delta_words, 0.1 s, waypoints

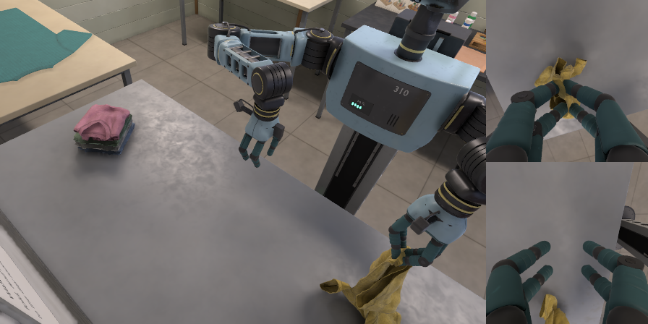R 90 566 544, 0 100 0, 64 0 77, 40, tips 19 -28 131, 19 28 131, -19 28 131, -19 -28 131. L 351 513 256, -20 97 -16, -50 5 86, 0, tips 19 -1 129, 19 -10 133, -19 -5 132, -19 10 131. Base. Camera 787, 6 74 67, 100 -9 0

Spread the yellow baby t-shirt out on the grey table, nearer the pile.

R left 1 close 1t500500500i500500500m500500500r500500500 L right 1 up 42 away 10 tipnear 1 ccw 4 tipleft 3t500465469i500552439m500548441r500451446 B500500500
